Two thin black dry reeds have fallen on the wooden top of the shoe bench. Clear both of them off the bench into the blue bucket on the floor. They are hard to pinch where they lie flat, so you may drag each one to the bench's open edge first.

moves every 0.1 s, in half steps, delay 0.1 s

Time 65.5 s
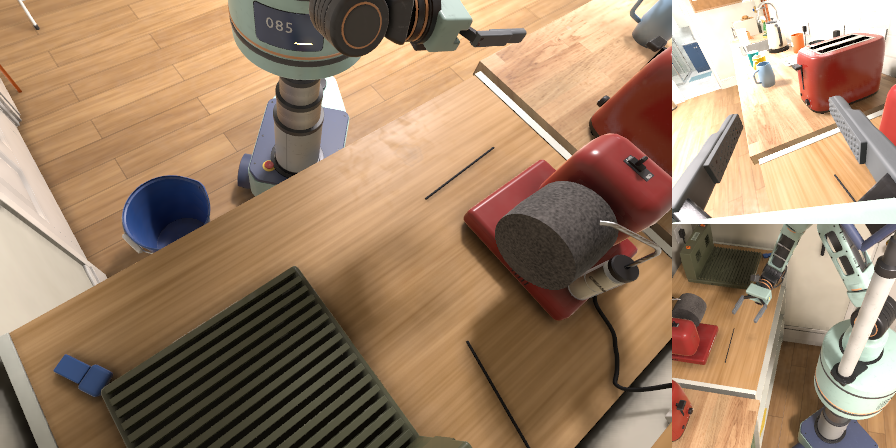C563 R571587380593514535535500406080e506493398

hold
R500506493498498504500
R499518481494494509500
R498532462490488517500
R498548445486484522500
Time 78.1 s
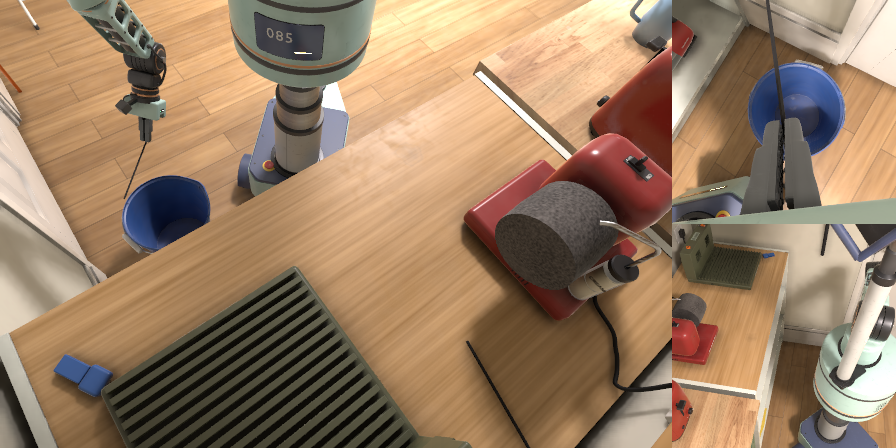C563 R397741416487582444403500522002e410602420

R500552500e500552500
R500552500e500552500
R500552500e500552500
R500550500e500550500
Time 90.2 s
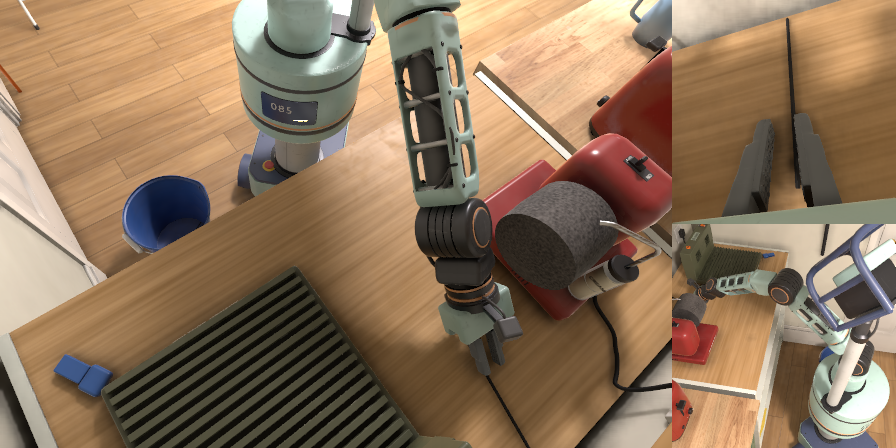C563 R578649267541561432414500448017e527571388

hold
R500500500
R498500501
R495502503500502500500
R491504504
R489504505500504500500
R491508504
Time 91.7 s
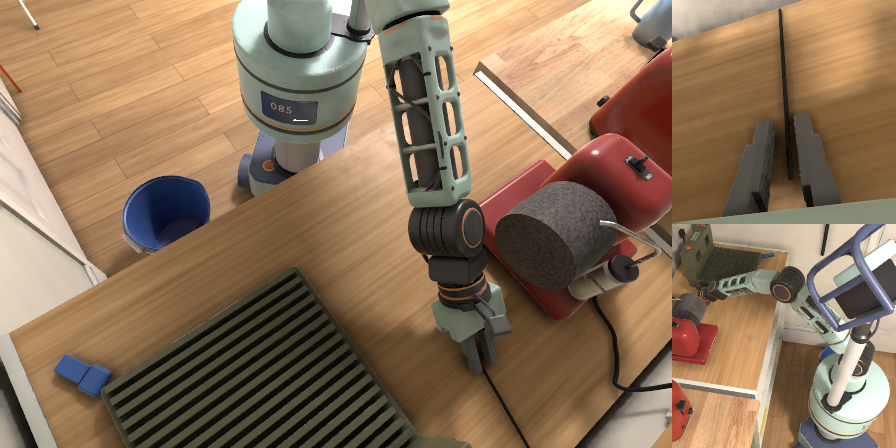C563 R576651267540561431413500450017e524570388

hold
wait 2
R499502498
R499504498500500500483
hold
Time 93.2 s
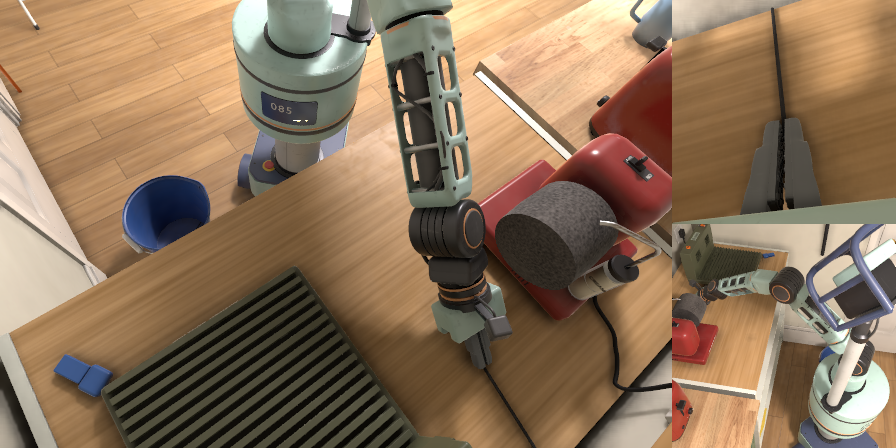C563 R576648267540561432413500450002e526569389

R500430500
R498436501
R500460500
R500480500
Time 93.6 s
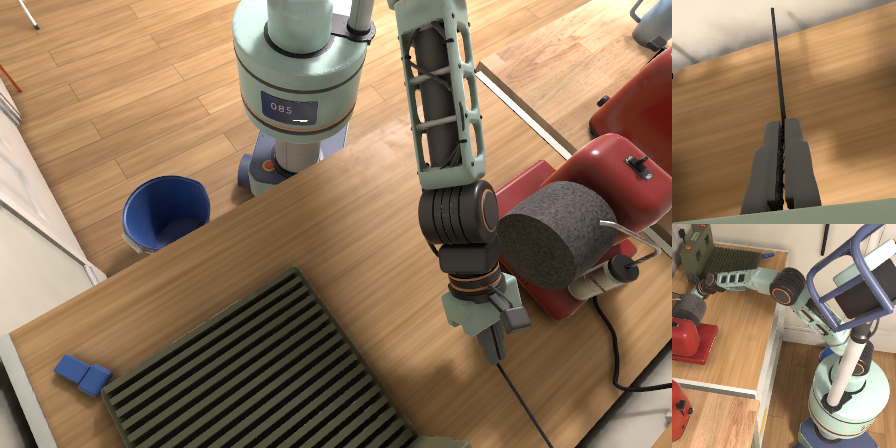C563 R576638267540561432414500450002e530566394

R500492500
hold
hold
hold
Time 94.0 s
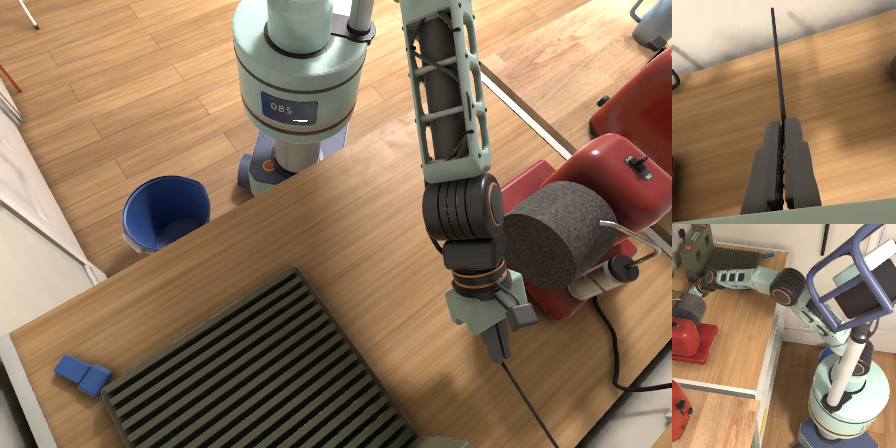C563 R576637267540561432413500450002e530566394

Re493500497
Re481498494
Re469498490
Re465498488
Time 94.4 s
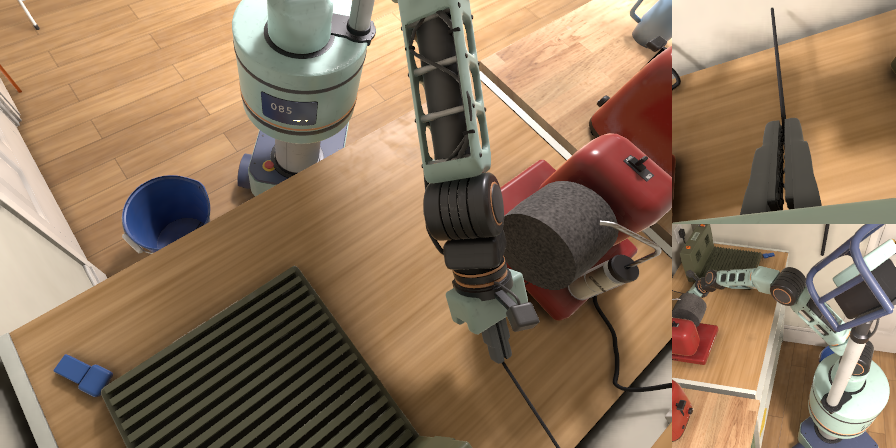C563 R576637267539561432413500450002e528565393

Re465498488
Re468498489
Re468500489
Re470502489
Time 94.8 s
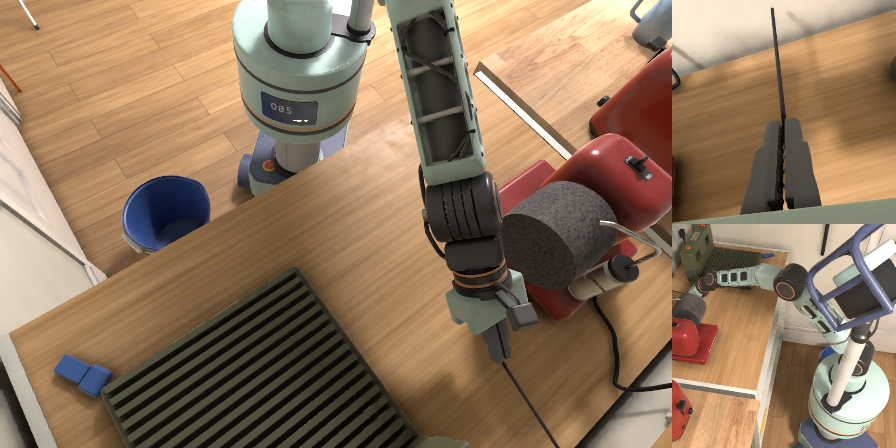C563 R576637267539561432413500450002e522565391

Re470502489
hold
R498494501e477500494
R493474505
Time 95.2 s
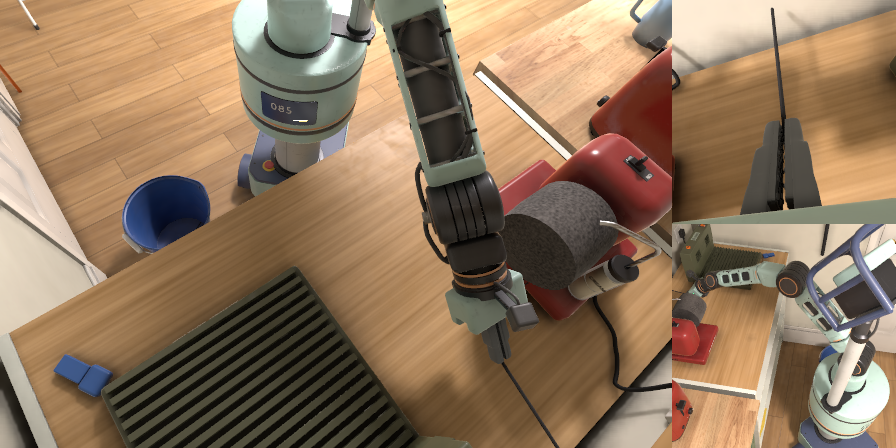C563 R576637267539561432413500450002e518565390

R482450513
R455432534500504500500
R429434555500506500500
R401452572502510499500
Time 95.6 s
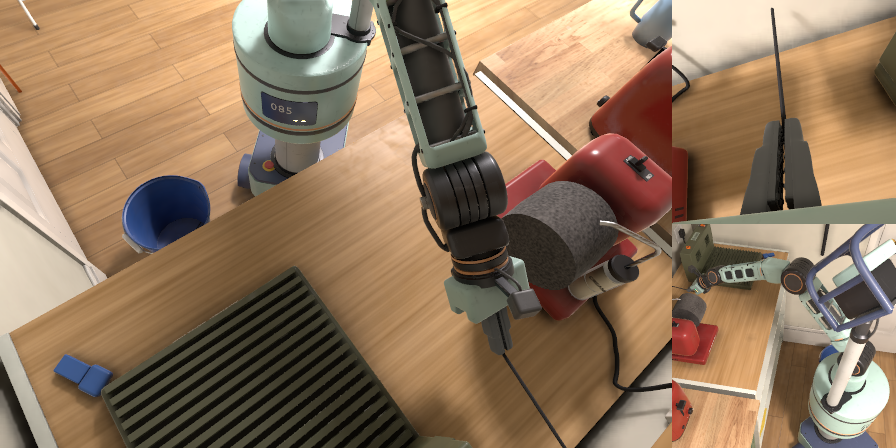C563 R570628272538561431413500451002e513558396

R388472581503510500500
R384490586503512500500
R383498587501512502500
R381500588501512502500
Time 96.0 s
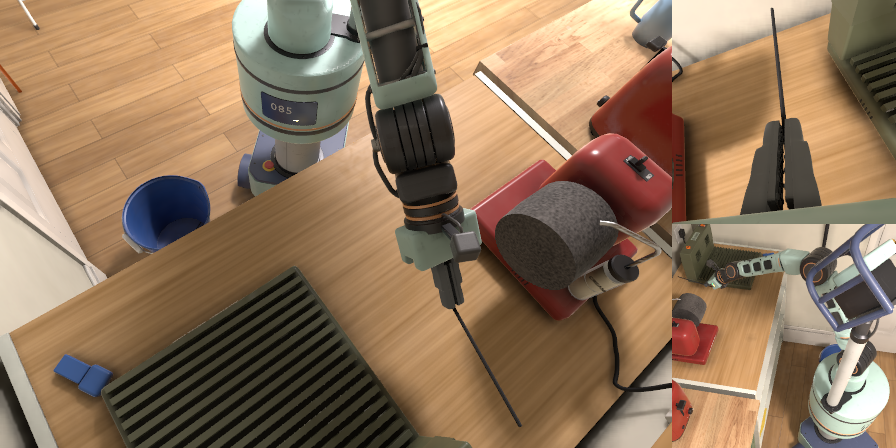C563 R549624287533562429409500458002e502546408

R383502587501512502500
R383502584502510499500
R388502584502510499500
R391502579502510499500
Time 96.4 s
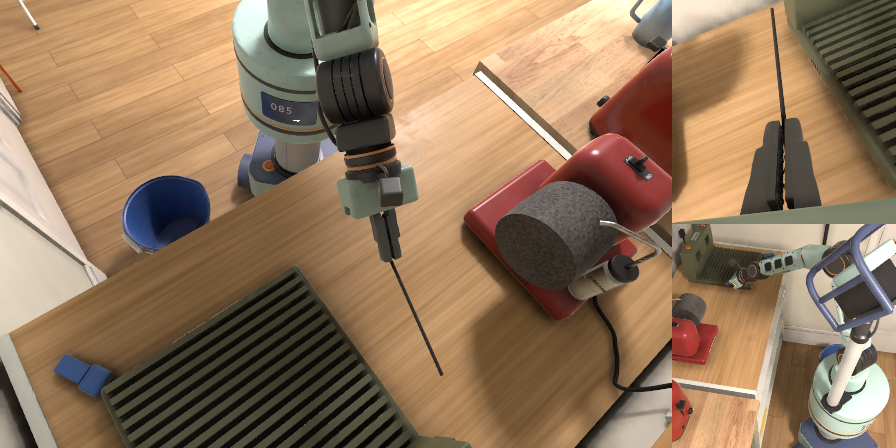C563 R532624299529562427407501463002e489540420

R399500576501510502500
R406500571501510502500
R409500566501508502500
R411502565500508500500
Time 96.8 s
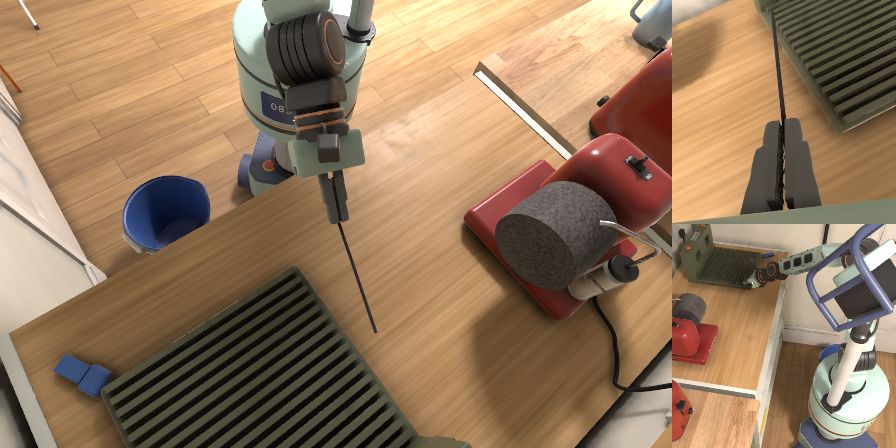C563 R515624311525562426405500468002e479536432

R413502564500508500500
R411500565500508500500
R411500565502508499500
R409500566502508499500
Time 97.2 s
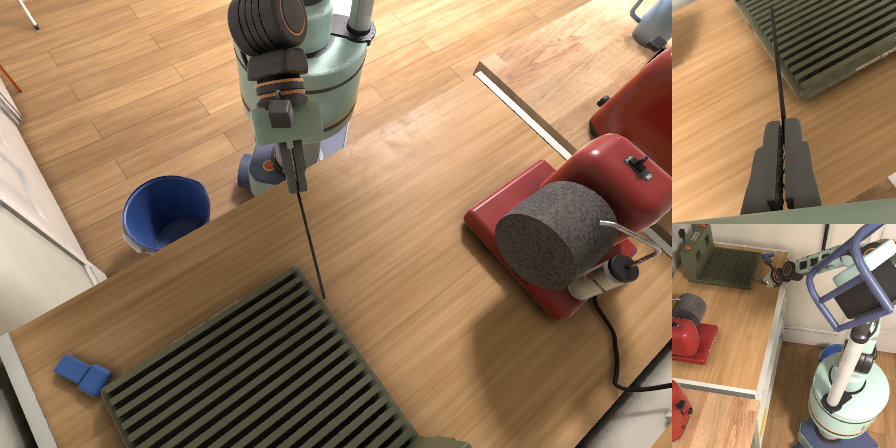C563 R501624321522562425404500473002e469535443

R409500566502510499500
R405502569500510500500
R398504574500510500500
R390508580500510500500
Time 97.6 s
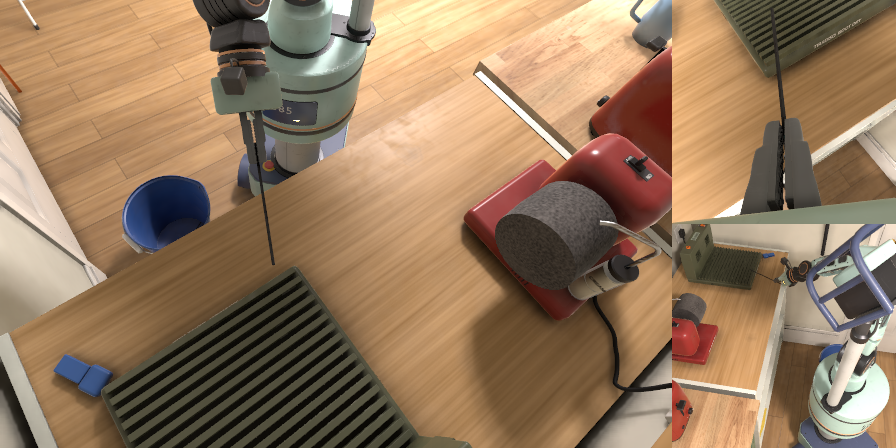C563 R483625334517562424402501478002e462536456

R386514585501512502500
R387522586501512502500
R387532586503512500500
R390540587502512499500
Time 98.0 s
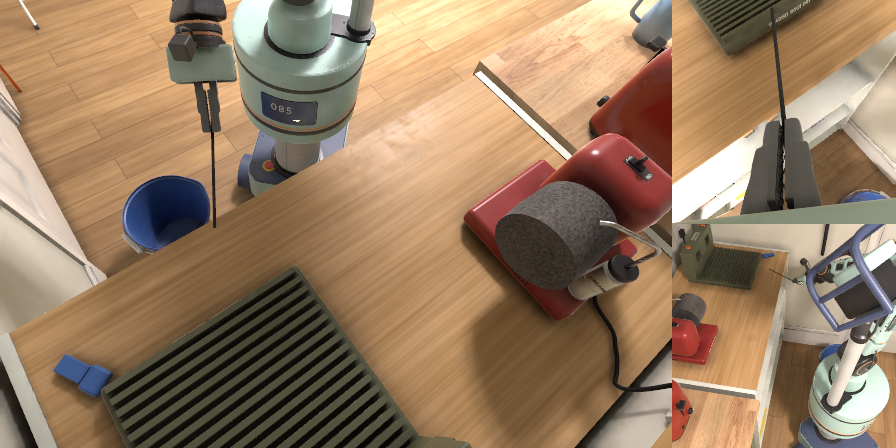C563 R466628346512563423401500484002e454539472

R393550585502512499500
R398560584500512500500
R403572580501512502500
R409582579501512502500
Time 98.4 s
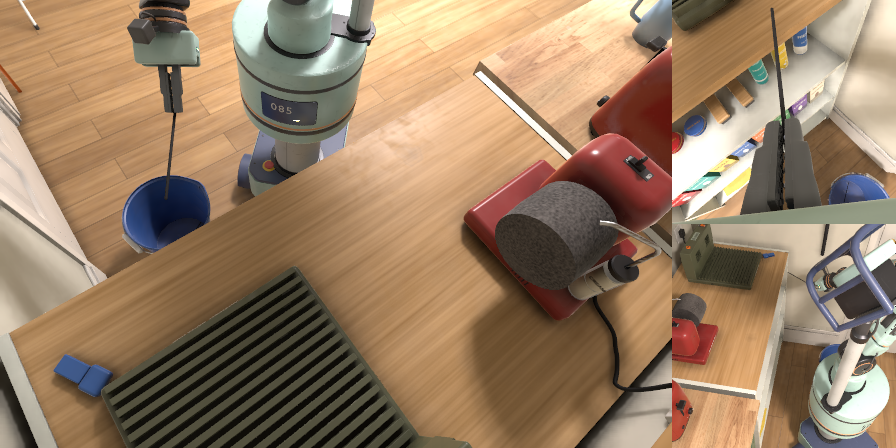C563 R449637360508563423400501491002e444546484

R415590574501512502500
R423600571502512499500e433562544
R428608568502512499500
R437614564502512499500
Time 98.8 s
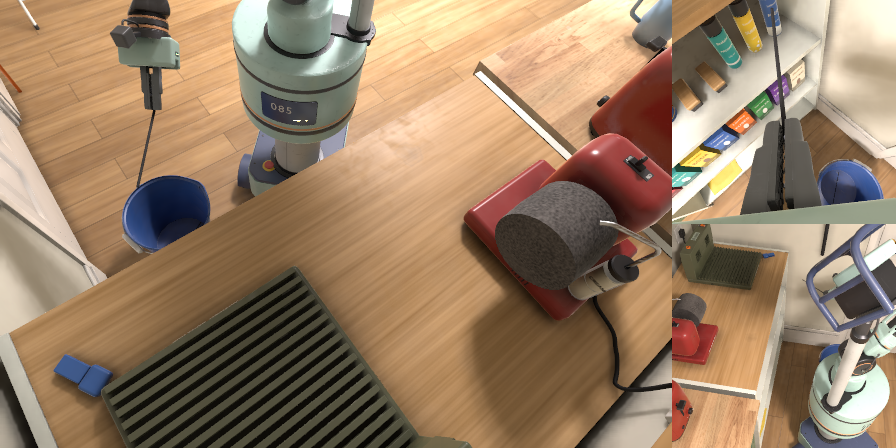C563 R435653371503563422400501497002e433557493

R444620559503512500500
R450624554503512500500
R457628550501510502500
R462632546501512502500e429606518
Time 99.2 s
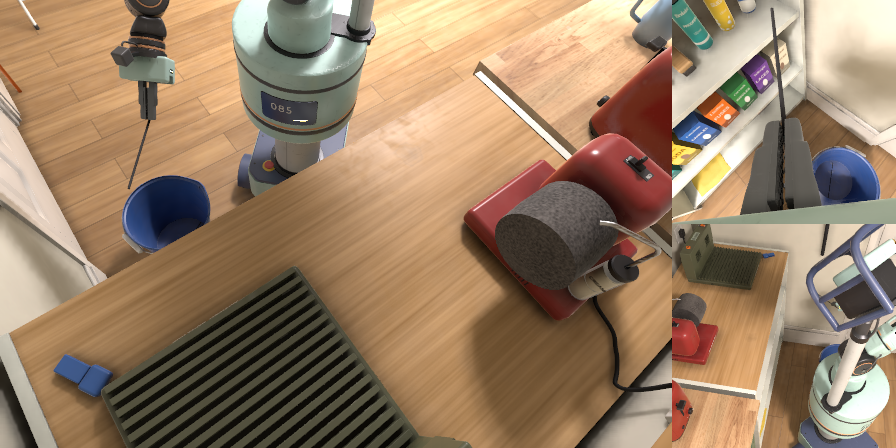C563 R426673381498563423400501504002e420572497

R463634545501512502500e435612516
R464634542503512500500
R467634543503512500500
R467634543502512499500
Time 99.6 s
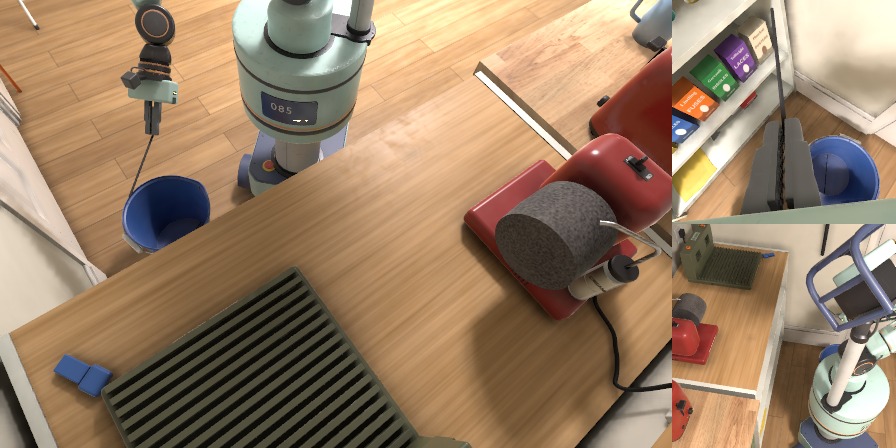C563 R420695388492564423401500510002e410592500

R467634543502512499500
R467636543504510499500
R469638546513508498500
R470640548522508497500
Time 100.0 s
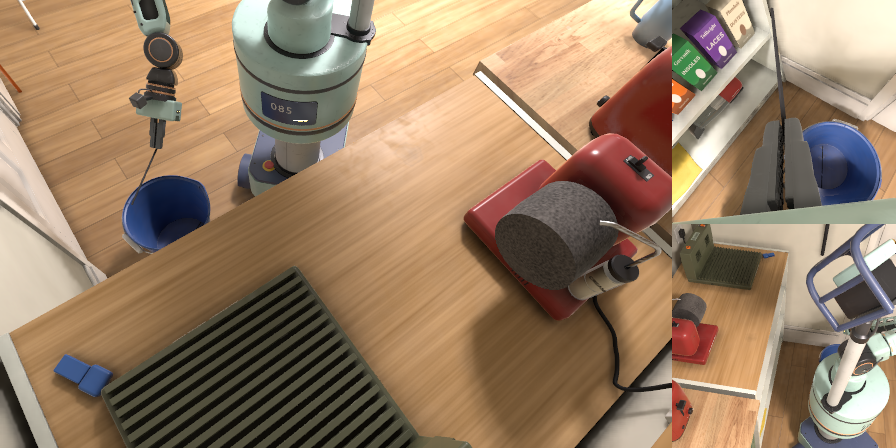C563 R414718395488565425401501516002e405613506

R471640549530506494500
R471642549536504492500e464522410
R471642549538502491500e463518394
R473644548540502491500e463522382
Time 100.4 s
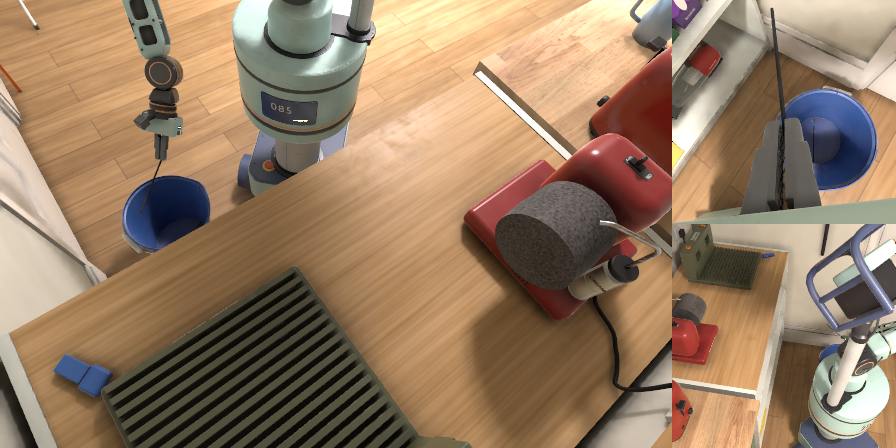C563 R409742403489578438402501519002e400619494

R474642547540504491500e468532371
R478644545540504491500
R481644540540504491500
R484644536540504491500
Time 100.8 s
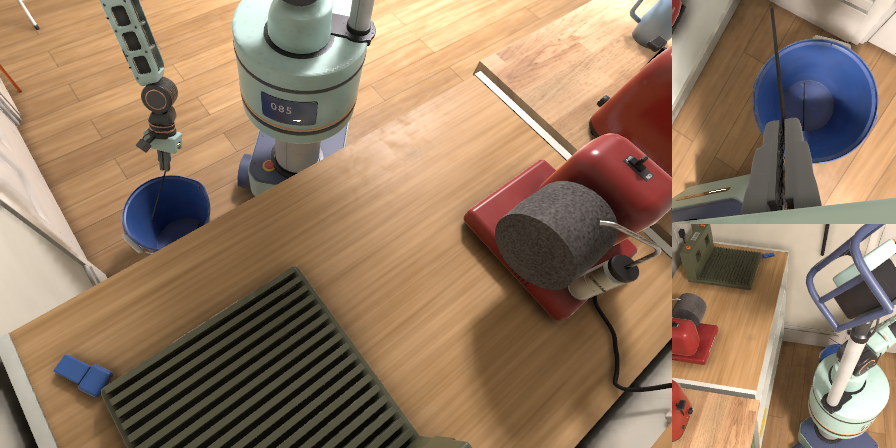C563 R405766410493590457402502521002e396626474

R487644534540502491500
R489644530539502492500
R494644526539502492500
R498644521539504492500
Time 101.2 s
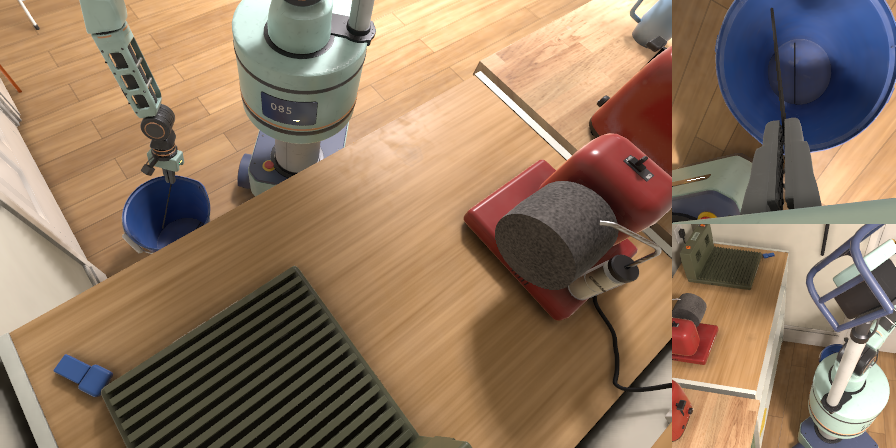C563 R403790415497598478403502523002e397640449

R500644517540504491500
R500642514540504491500
R501642512539502492500
R501634509535502495500e622650378
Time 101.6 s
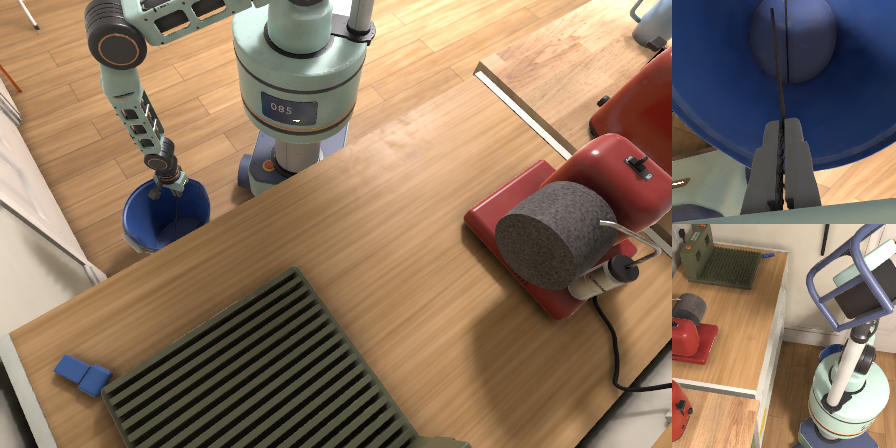C563 R403814418502600501403502525002e410660421

R503620505e605642434
R502600503514500500500e581620483
R501580502e556594510
R500556500500500500514e536566516
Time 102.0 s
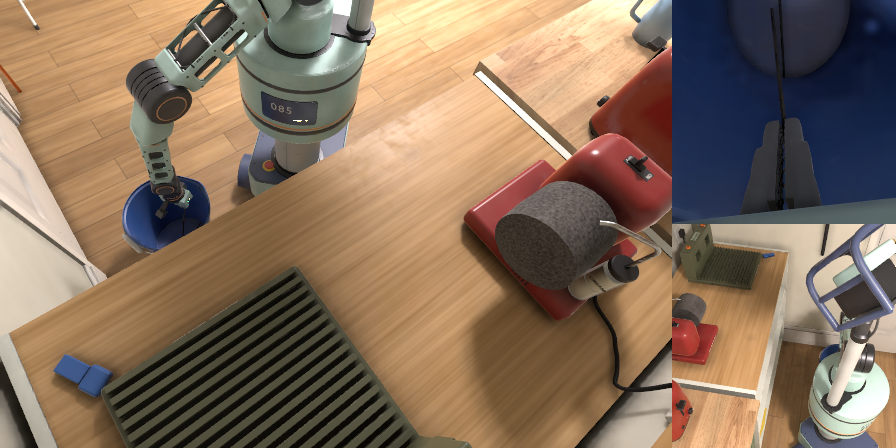C563 R404833419503599512403500526002e426681414

R500532500e520536511
Re508514504
R500502500500500500500
hold
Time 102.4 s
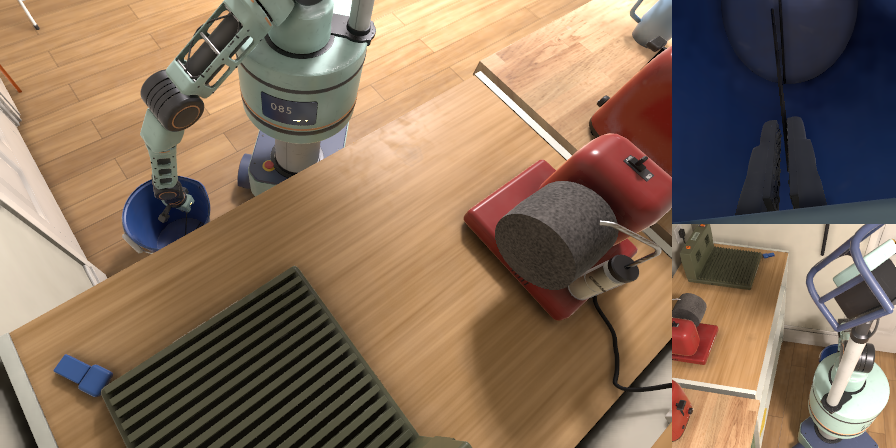C563 R404837419503599511403500526020e428686415

hold
hold
hold
hold
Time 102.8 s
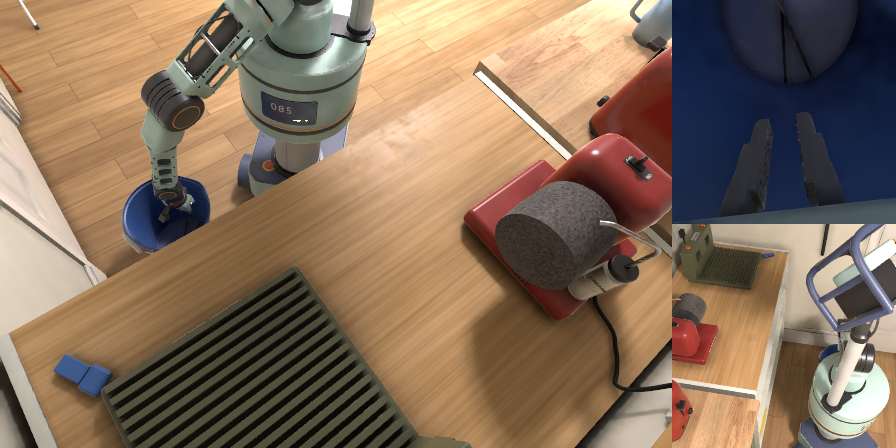C563 R404837419504599512403500526020e429686415

hold
hold
hold
hold
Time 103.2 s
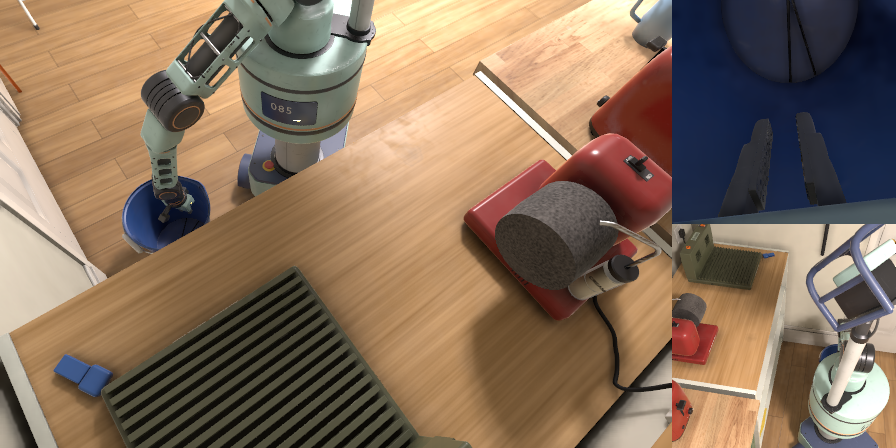C563 R404837419504599512403500526020e429686415

hold
hold
hold
hold
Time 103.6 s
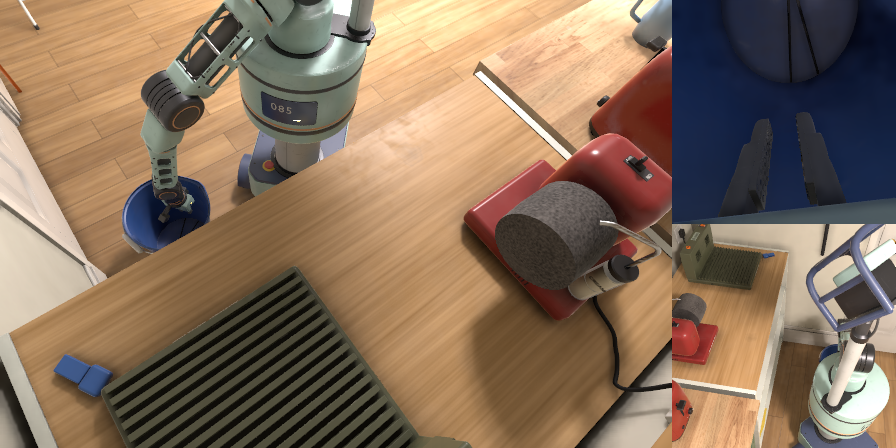C563 R404837419504599512403500526020e429686415

hold
hold
hold
R500474500
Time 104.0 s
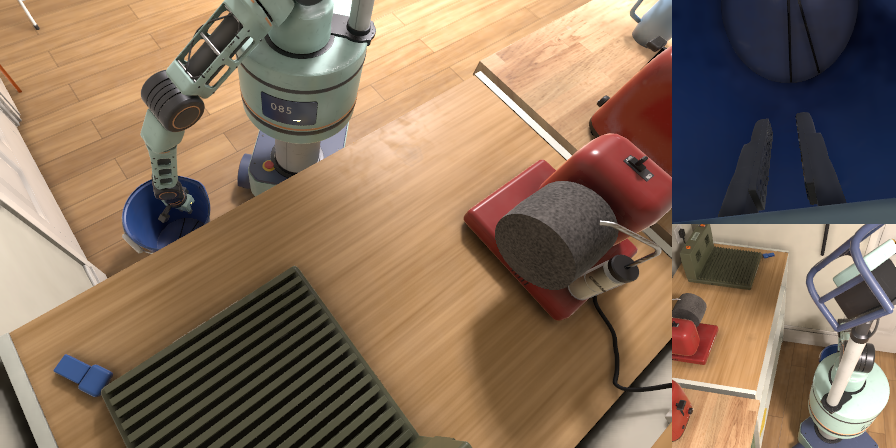C563 R404837419504599512403500526020e429686415

R500446500498500501500
R497406495491500504500
R496380491479500505516
R491362484469500507500
